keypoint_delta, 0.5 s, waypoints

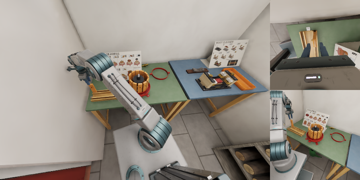R -403 585 530, 0 100 0, -12 0 99, 32. Base. Camera 763, 0 80 60, 100 0 0

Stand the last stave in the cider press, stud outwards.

R501543499499500501499500501
